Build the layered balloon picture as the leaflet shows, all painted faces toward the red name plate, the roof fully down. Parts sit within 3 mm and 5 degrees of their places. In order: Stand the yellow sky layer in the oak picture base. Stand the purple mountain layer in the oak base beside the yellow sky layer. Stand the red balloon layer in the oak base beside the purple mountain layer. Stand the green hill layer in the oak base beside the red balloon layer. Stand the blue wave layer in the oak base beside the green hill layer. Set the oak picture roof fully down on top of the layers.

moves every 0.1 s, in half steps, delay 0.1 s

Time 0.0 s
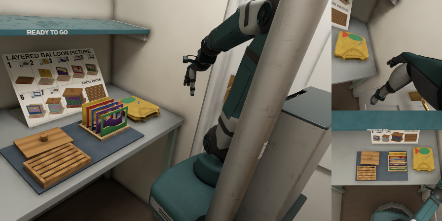C526 R538578471499600500487500599096t515488623i521606624m504606625e557497360

hold
R500496500
R500488500e500488500
R500474500e500472500
R500460500e500458500
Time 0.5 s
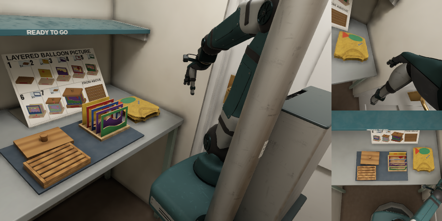C526 R538576471499600500487500599096t515488623i521606624m504606625e557497359

R500452500e500456500
R500444500e500456497
R500450500e500456497
R500454500e500456500
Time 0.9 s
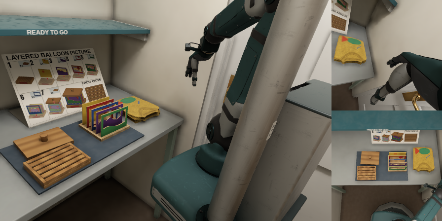C526 R538567471499600500487500599096t515488623i521606624m504606625e557488359

R500458500e500456500
R500456500e500456500
R500456500e500456500
R500456500e500456500
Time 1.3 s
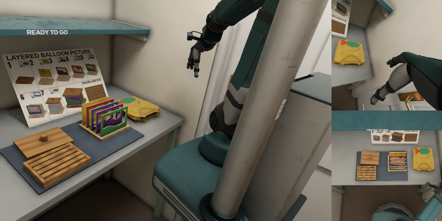C526 R538558471499600500487500599096t515488623i521606624m504606625e557479359

R500458500e500456500
R500456500e500456500
R500456500e500456500
R501454502e500456500
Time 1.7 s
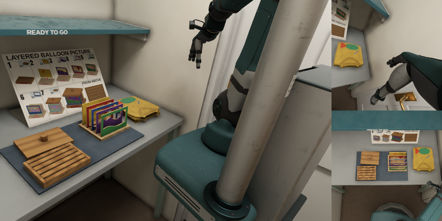C526 R538547471499600500487500599096t515488623i521606624m504606625e557470359

R501458502e500456500
R500462500e500456503
R500470500e499456506
R500482500e500470503
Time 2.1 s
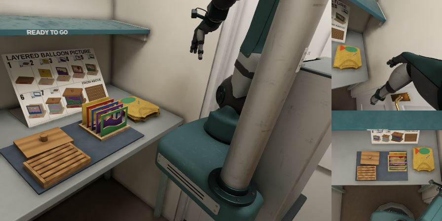C526 R538539471499600500487500599096t515488623i521606624m504606625e557461359

hold
hold
hold
hold
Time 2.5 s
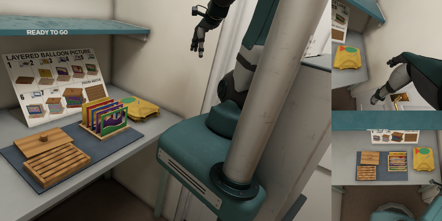C526 R538538471499600500487500599096t515488623i521606624m504606625e557457360

hold
B498500503
B493500512
B486500525
R500498497 B478499539
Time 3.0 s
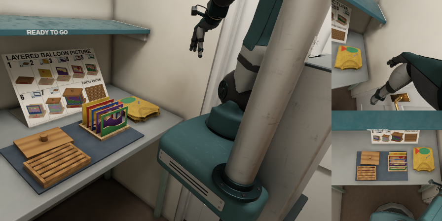C526 R537538469500600500485500599096t515488623i521606624m504606625e558457359

B471499551
B464498561
B460498569
B456497577
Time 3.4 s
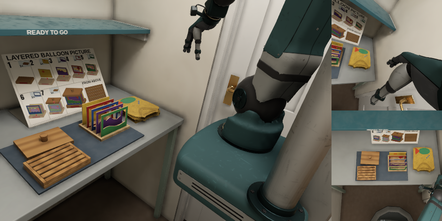C526 R530538455499600500471500596096t515488623i521606624m504606625e566457350

R499500498 B454497580
R499500498 B453496581
B454496580
B455497576
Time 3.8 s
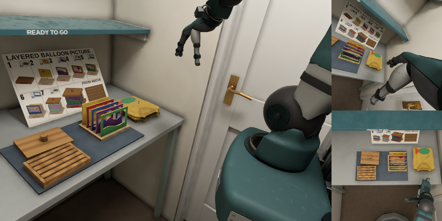C526 R524538432499600500449500586096t515488623i521606624m504606625e583457338

B459497568
B463498562
B470498552
R498500501 B477499539
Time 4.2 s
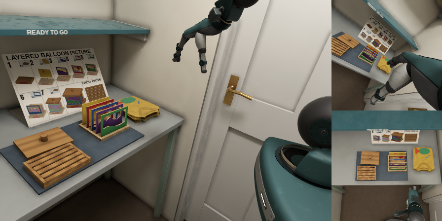C526 R525538412499600500434500575096t515488623i521606624m504606625e601457331

B484499528
R497500502 B492499514
R500500503 B502500509
B514500516
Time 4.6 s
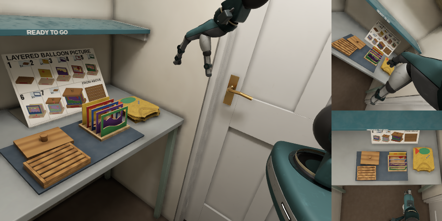C526 R525537405499600500429500570096t515488623i521606624m504606625e609457329

R496502501 B527500533
B539501549
B550502564
R497500500 B558504573
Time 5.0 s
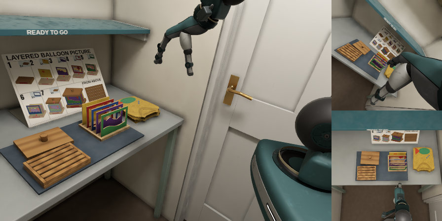C526 R507538398499600499423500563096t515488623i521606624m504606625e600457331

B562504577
R498500497 B563504578
B561504575
B557504571
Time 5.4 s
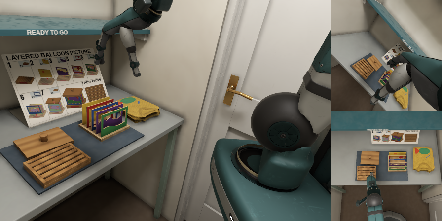C526 R476538380500600499412500548096t515488623i521606624m504606625e578457331

B550503561
R503500500 B540502548
B527501533
R504498502 B514501517
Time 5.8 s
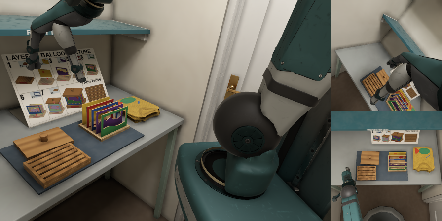C526 R450538358500600499405500532096t515488623i521606624m504606625e559457327

hold
R502498503
hold
hold
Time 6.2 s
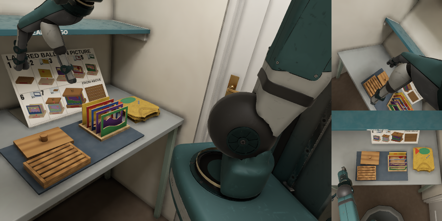C526 R446538354500600499404500529096t515488623i521606624m504606625e556457326

hold
hold
hold
Ri499500500m500490500
Ri497500500m500466493
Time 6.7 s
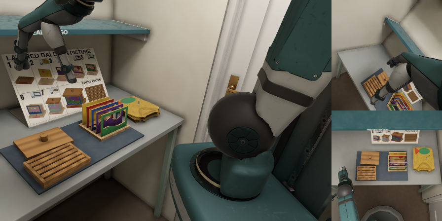C526 R446538354500600499404500529096t515488623i521606624m504606625e556457326

Ri495500500m501445471
Ri495500500m502450457
Rm502471460
Rm501491478
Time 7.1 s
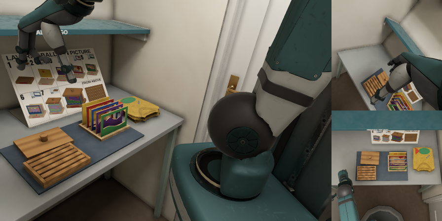C526 R446538354500600499404500529074t515488623i516605624m505548592e556457326

Rm500497492
Rm500499495
Rt500502501i500496501
R495508514504498502500t500512502i500483502
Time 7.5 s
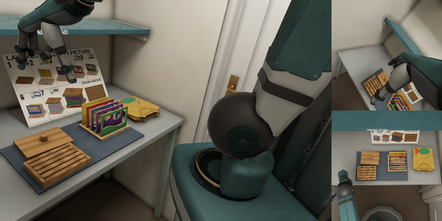C526 R446538354500600499404500529072t515488623i515605624m506543576e556457326

R490518530509496506500t500512501
R481532554516494508500t500513501i500487501
R475542574524494512500i500490500
R474550589530494513500i500490500
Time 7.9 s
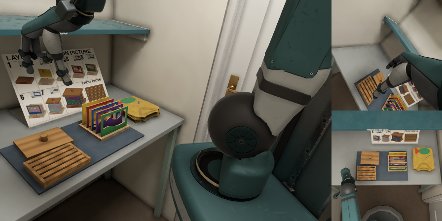C526 R443542362496600508404494526049t515502627i515588626m506543575e552457326

R479552596532496513500t500502498i500491499
R486552601531500512500t500507499i500489500
R492552603528504511500t500509500i500488500
R496550605524508509500t500511500i500488500
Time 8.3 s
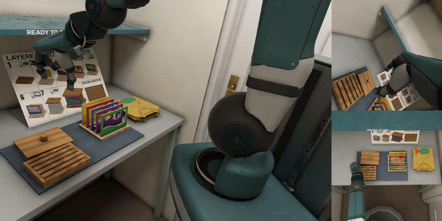C526 R438552381487595527404481521037t515507625i515575626m506543575e540456331

R502548606519510506500t500511500i500487500
R503548608514514502500t500510500i500494500
R503548608510514500500t500510500i500494500
R506548608506516498500t500511500
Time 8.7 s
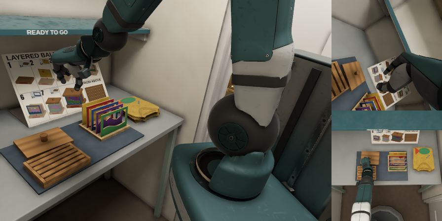C526 R438561400487591538406476525020t515518625i515563626m506543575e526457340

R507546610503518498500t500512500
R508546611499518498500t500506499i501493498m500501499
R508546611495520496500t500501500i500499500
R508546611491520494500t500505499i501496499
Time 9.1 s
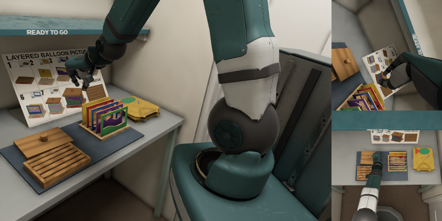C526 R439572424494591540410477537005t516531624i516558625m506543574e514463353

R508544611488520494500t501514496i502490496m500500497
R508544611485520494500t500503500i500502500m500500501
R508544611484522495500i499505501
R507540602484520495500t499495502m500500502
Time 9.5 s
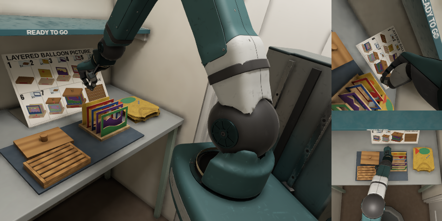C526 R440580443502594533414485549000t516539623i517552623m506544572e507472367

R506536591484518495500
R504526569486514495500
R506518548490510497500
R504508525494506499500
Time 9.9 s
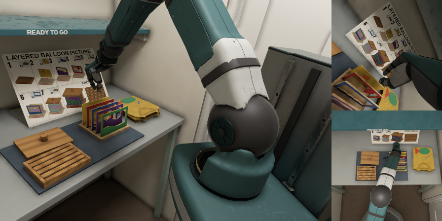C526 R441588461510598520421495562003t515533625i516559625m506544575e502482380

R503504510
hold
hold
R496520501
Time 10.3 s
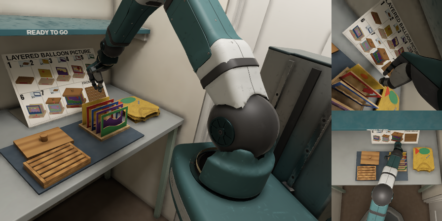C526 R441589464510598518423497563003t515533625i516559625m506544575e502484382

R490544500501498502500
R490558500
R493556500
R496544498501500502500
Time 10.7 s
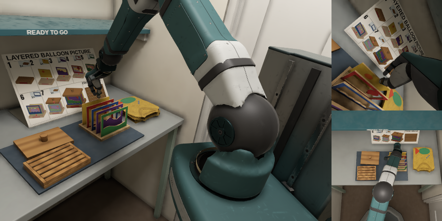C526 R440596464510598519422496563003t515533625i516559625m506544575e500488384

R499532498
R499518498
R500506500
hold
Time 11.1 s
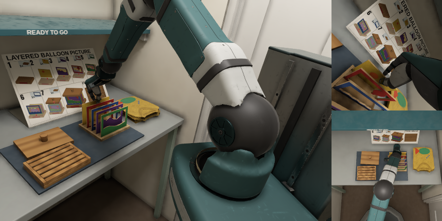C526 R439603464509598519422495563003t515533625i516559625m506544575e498492387

Rt500506500i500496501
hold
Rt500506500i500495500
Rt500506500i501493499
R499498498t500502499i501496499
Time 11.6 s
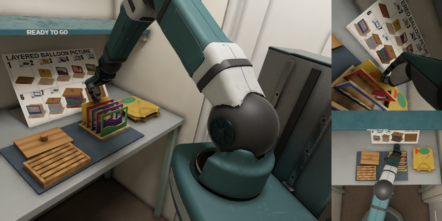C526 R439603464509598519422495563000t515538625i516556626m506544574e498492387

R494492492t500506498i501492498m500500498
R488484484497500500500t501507497i502492497m500500497
R483480478496500501500t501509497i501491497m500500497
R480480477496500501500m500500497
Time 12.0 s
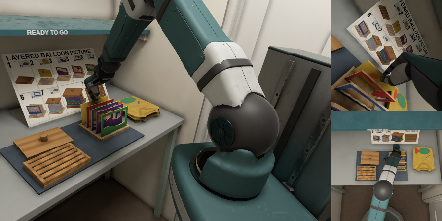C526 R438602462509598518422496563000t515539625i516554626m506544573e498491386

R479482476497500502500m500500497
R481484474497500502500m500500497
R480486473497500502500
R482486476497500502500t501508498m500500497
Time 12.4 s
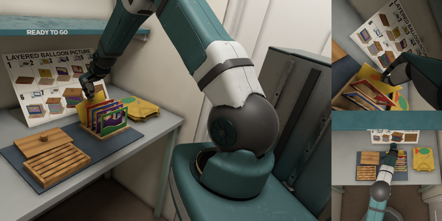C526 R434598457507598516422496562000t515539624i516554626m506544569e497488383

R488478484497500502500
R494470492
R498468497m500501497
R499474498
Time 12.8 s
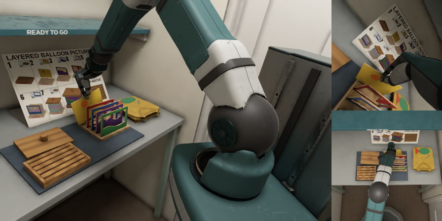C526 R432594454506599514422496563000t515539625i516554626m506544566e497486380

R500484500
hold
hold
hold
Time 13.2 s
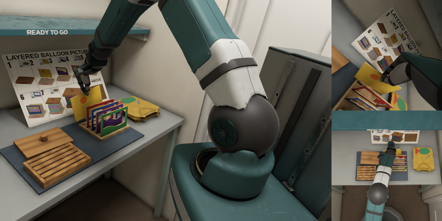C526 R432590454506599514422496563000t515539625i516554626m506545564e498484379

R487498490501490494500
R475498476504480489500
R462496463507468482500
R457496452508460477500
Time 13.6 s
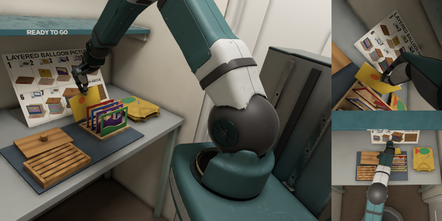C526 R429590452509598516418498557000t515539625i516554626m506545564e497484378

R453494448508454474500
R456494445508452474500
R465496446507452472500
R472496446507452472500
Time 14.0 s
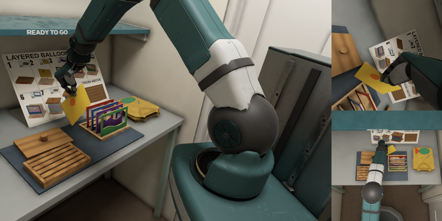C526 R422589443518595524406509534000t515539625i516554626m506545564e493485374

R480496447504452472500
R486494448503452470500
R493496450501452472500
R498496451501452472500
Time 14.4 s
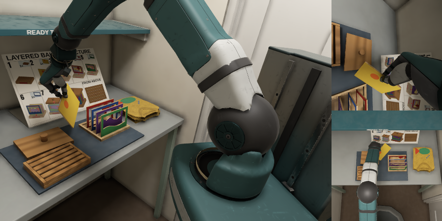C526 R418588432527589538405530497000t515539625i516554626m506545564e489485370

R502496453498452471500
R507496452496452471500
R510498453496452471500
R511496454495452474500
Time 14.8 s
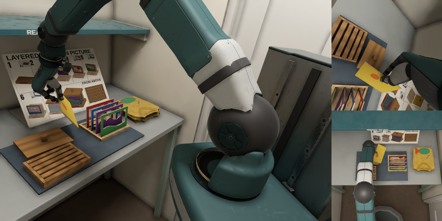C526 R418587424529584546416546470000t515539625i516554626m506545564e487485367

R514496455494452475500
R515498456491452474500
R516498458490452473500
R519498458488452474500
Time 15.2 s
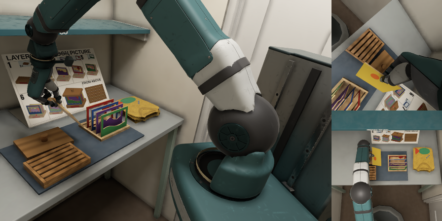C526 R421586414527580554446559440000t515539625i516554626m506545564e485484364

R520498457488452477500
R520498457486452478500
R519500458483452478500
R519502458482452476500
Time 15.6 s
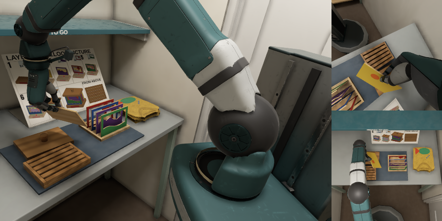C526 R424586405521580556480559422000t515539625i516554626m506545564e484484362

R520502460480454477500
R522502459479454478500
R522502459477454480500
R520506460474454479500
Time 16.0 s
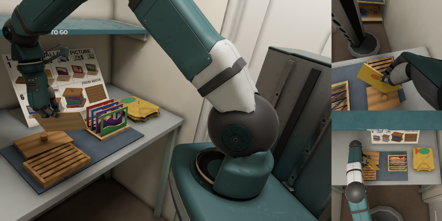C526 R428587396515585551517548414000t515539625i516554626m506545564e481486360

R521508462474456479500
R521512462472456479500
R521512462470458480500
R518514461470460480500
